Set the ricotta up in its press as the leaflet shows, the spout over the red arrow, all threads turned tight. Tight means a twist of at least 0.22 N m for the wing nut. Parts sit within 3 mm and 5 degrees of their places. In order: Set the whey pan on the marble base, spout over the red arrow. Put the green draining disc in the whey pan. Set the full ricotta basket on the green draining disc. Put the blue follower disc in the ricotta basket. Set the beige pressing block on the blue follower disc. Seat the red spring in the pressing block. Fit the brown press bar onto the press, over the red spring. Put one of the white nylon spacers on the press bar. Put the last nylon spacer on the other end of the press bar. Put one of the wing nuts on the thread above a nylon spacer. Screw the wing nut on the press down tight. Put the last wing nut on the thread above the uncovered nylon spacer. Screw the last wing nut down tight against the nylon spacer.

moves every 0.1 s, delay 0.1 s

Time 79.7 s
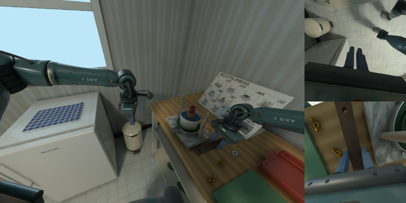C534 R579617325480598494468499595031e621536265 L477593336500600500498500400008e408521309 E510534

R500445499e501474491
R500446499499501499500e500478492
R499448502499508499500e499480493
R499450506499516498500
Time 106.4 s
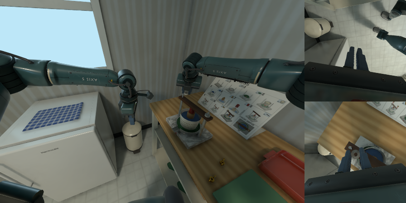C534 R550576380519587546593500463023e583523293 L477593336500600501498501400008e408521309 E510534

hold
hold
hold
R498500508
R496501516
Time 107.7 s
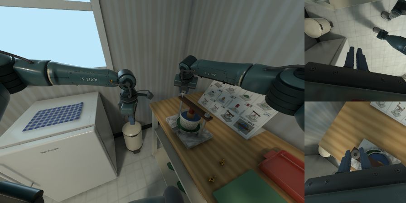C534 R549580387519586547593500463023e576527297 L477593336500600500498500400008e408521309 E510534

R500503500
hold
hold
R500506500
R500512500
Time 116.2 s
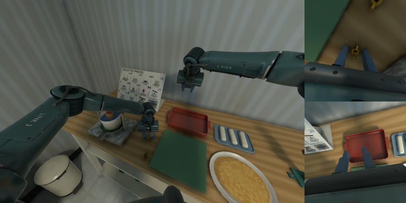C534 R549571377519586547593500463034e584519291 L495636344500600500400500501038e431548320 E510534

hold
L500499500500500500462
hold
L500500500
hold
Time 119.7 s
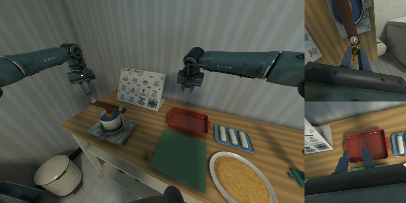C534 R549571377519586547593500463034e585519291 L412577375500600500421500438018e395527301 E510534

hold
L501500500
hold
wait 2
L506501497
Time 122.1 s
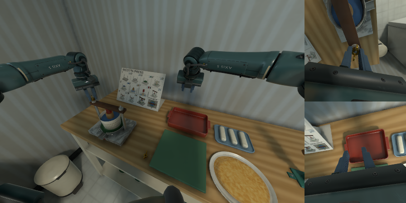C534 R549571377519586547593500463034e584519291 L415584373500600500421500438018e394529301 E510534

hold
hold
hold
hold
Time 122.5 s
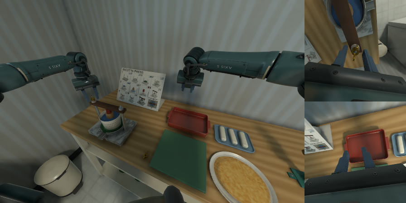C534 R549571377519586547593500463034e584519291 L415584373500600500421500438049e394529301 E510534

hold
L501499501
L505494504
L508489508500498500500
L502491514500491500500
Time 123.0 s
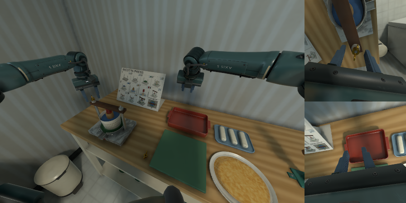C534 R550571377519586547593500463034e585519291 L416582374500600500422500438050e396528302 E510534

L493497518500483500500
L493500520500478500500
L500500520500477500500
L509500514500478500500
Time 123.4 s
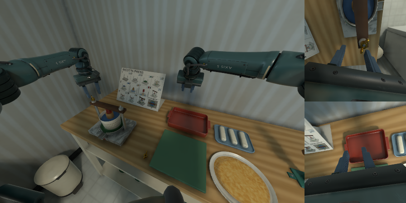C534 R550571377519586547593500463034e585519291 L415581382500600499439500421050e404529308 E510534

L514500507501478500500
L514500501501478500500e502496500
L512500497501478500500e498494498
L510500491500478500500e492494493
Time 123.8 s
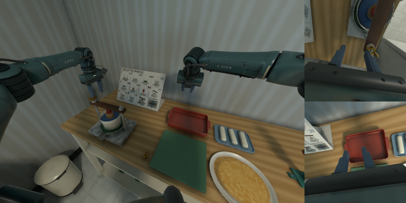C534 R550571377519586547593500463034e585519291 L419581384500600500467500405050e407527309 E510534

L503500485500477500500
L493501483500477499500
L486501484500477499500
L480501487499477500500
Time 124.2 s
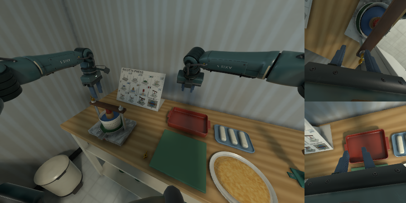C534 R549571377519586547593500463034e584519291 L419581379500600501499501400049e399526304 E510534

L477500493499478500500
L474500498499478500500
L474501502500477500500
L480501508500477500500
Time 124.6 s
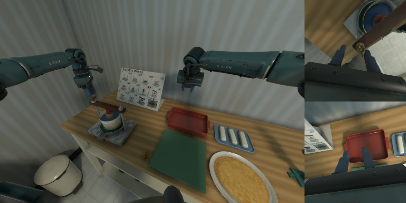C534 R549571377519586547593500463034e584519291 L410580377500600500532500405050e396527302 E510534

L488500514500478500500
L497499515500478500500
L506500513500478500500
L511500509500478501500
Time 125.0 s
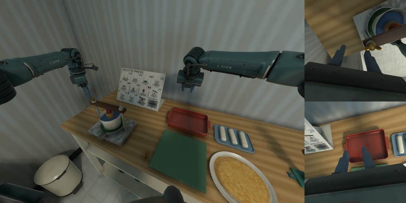C534 R549571377519586547593500463034e584519291 L406581381501600500561499420050e401528306 E510534

L513500507501478500500
L515500499501478500500
L514501489500478500500
L507500480500478500500e481492485
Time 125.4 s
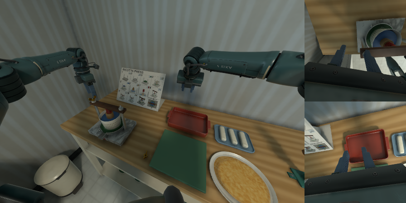C534 R549571377519586547593500463034e584519291 L411581382500600500582500443049e401527306 E510534

L501500476500477499500e477492481
L496501475500477499500
L492501475499478499500
L487501480499478499500
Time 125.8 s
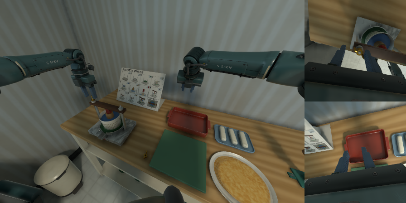C534 R549571377519586547593500463034e584519291 L412581373500600501596500473050e392525298 E510534

L483500487499477500500
L483501497499477500500
L484501504499478500500
L488500509500478500500
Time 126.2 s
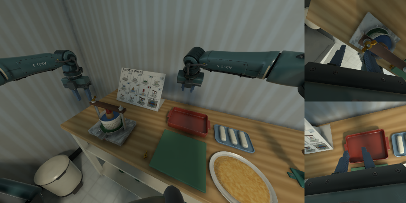C534 R549571377519586547593500463034e584519291 L406581369500600500600500505051e389525295 E510534

L494500511500478501500
L501500513501477501500
L508500513500477500500
L515500508500477500500
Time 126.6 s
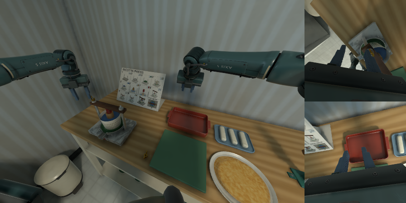C534 R549571377519586547593500463034e584519291 L404581373500600500593500537050e393525299 E510534

L520500501500478500500
L522500493501478500500e498493496
L520500486500478500500e494491491
L517500480500478499500e489495488
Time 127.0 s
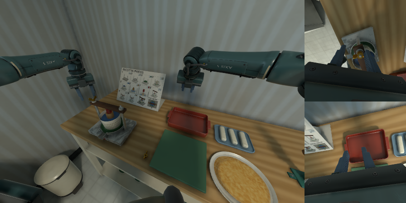C534 R550571377519586547593500463034e585519291 L411581372499600500576500565050e393523298 E510534

L515500478500478499500e486502487
L506501478500478499500e484507487
L497501481499478500500
L490501488499477500500
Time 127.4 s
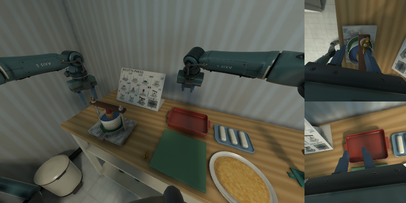C534 R549571377519586547593500463034e584519291 L416581364500600501552499585051e387524293 E510534

L487500495499477500500
L485500501500477500500
L486501505500477500500
L491501511500477500500
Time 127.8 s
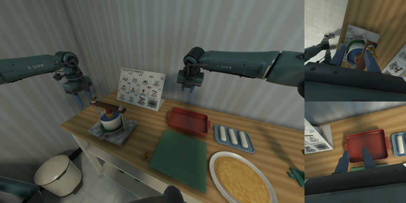C534 R549571377519586547593500463034e584519291 L411581362500600500522500598050e385525291 E510534

L499500516500478500500
L510499517500478500500
L516499516500477500500
L521500513500478500500
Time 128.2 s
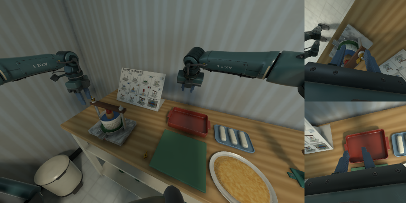C534 R549571377519586547593500463034e584519291 L412581368500600500489500599050e391524297 E510534

L523500509501478500500
L525500502501478500500
L523500495500478500500
L516500489500478499500e499492496
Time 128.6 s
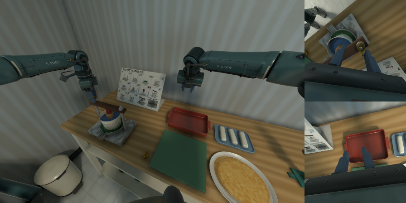C534 R549571377519586547593500463034e584519291 L421582370499600500458500591050e394522299 E510534

L509500485500478499500e494494492
L502500485500478499500
L494500489499478500500
L489500493499478500500
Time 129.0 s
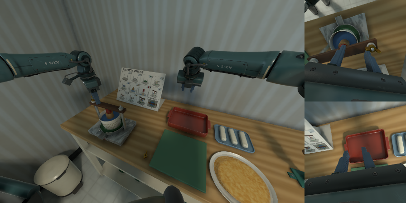C534 R549570377519586547593500463034e584519291 L424581365500600501432499573050e392521296 E510534

L487501495499480500500e499487493
L487501493500486499500e499481490
L487499490e495487488
L485500496500498500500e494500493
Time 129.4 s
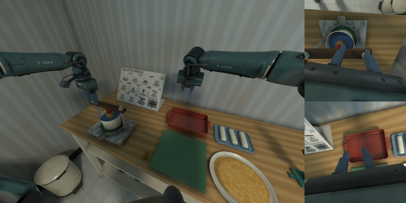C534 R549571377519586547593500463034e584519291 L419582363500600500416500555050e390516292 E510534

L483500509e499508503
L487500513e502508507
hold
L499500501
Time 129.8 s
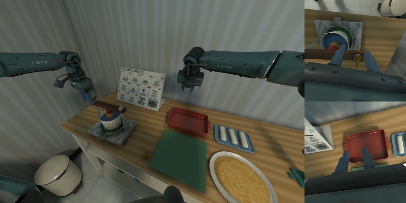C534 R549571377519586547593500463034e584519291 L413582365500600500416500554050e390518293 E510534

hold
hold
L502501508
L504501518e512507515
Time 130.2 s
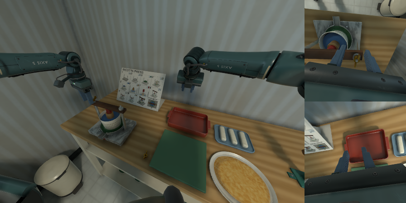C534 R549571377519586547593500463034e584519291 L413582365500600500416500554050e391518294 E510534

L505503521e513511518
L503506518e510513515
L501505510e505510509
L500503504e502504503
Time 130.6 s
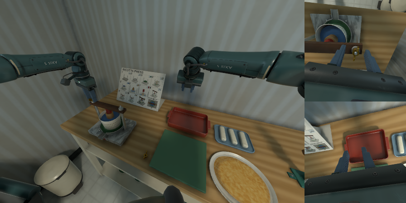C534 R549571377519586547593500463034e584519291 L415584373500600500416500554050e395523300 E510534

hold
L501499500501500500460
L501500500500500500460
L500500500500500500460
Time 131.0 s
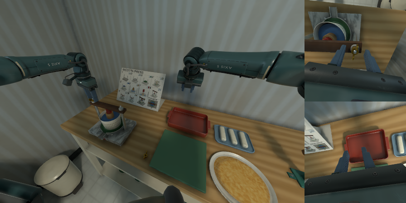C534 R549571377519586547593500463034e584519291 L415584373500600500416500554040e395523300 E510534

L500500500500500500464
hold
hold
hold
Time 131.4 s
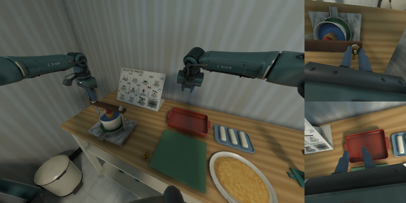C534 R549571377519586547593500463034e584519291 L415584373500600500416500554018e395523300 E510534

hold
L500500500500523500500
L500500500500546501500
L499500500500556501500
L499500500500557500500
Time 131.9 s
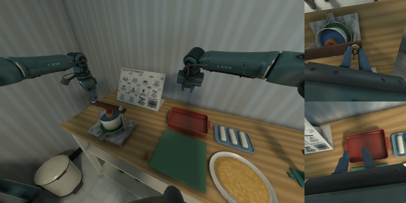C534 R549571377519586547593500463034e584519291 L415584373500600500445500583018e395524300 E510534

L499500500500557500500
L499500500501557500500
L499500500501557501500e499500499
L499500500501557501500
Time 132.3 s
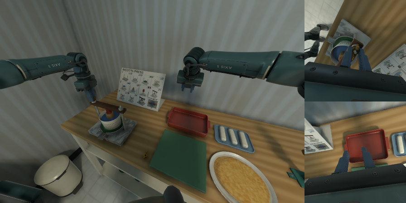C534 R549571377519586547593500463034e584519291 L415584373500600500523500597018e394526300 E510534

L500500500500557501500
L500500500500556500500
L500500500500548500500
L500500500500539500500
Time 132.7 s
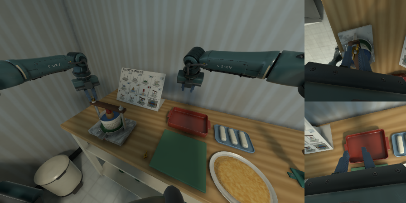C534 R549571377519586547593500463034e584519291 L415584373500600500586500551018e394527301 E510534

L500500500500534500500
L500500500500530500500
L500500500500520500500
hold
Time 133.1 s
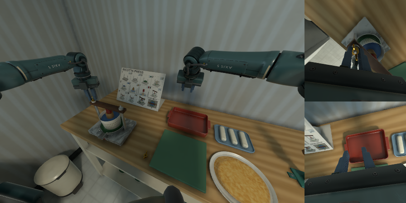C534 R549571377519586547593500463034e584519291 L415584373500600500600500509017e394528301 E510534

hold
hold
L500500500500510500500
L500500500500519500500e500497498
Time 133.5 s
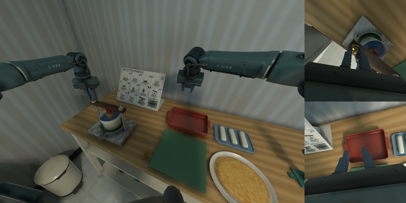C534 R549571377519586547593500463034e584519291 L415584373500600500600500504017e394528301 E510534

L500500500501524500500
L500500500501523500500
L500500500500515500500
L500500500500507500500
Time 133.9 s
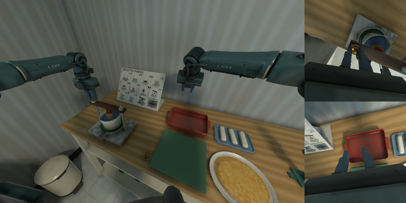C534 R549571377519586547593500463034e584519291 L415584373500600500597500475018e394528301 E510534

hold
hold
L500500500500501500500
L500500500500499500532
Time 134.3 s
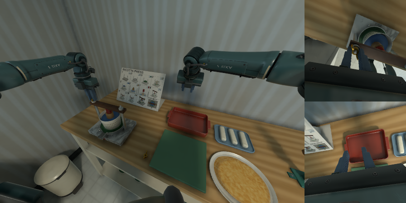C534 R549571377519586547593500463034e584519291 L415584373500600500597500474018e394528301 E510534

hold
hold
L500500500500500500500
hold
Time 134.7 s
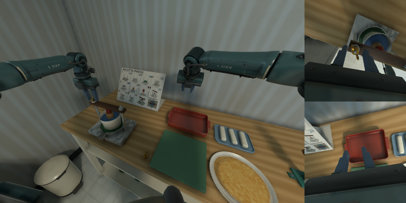C534 R549571377519586547593500463034e584519291 L415584373500600500597500475050e394528301 E510534

hold
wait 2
L500484500
L502471498
L513473491500501500500
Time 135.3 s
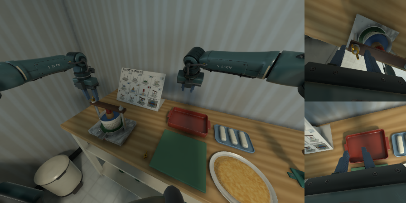C534 R550571377519586547593500463034e585519291 L415580373500600500597500475050e394526300 E510534

L526488482500502500488
L536504475500504500500
L541515471500504500500
L543520470499504500500e496501496
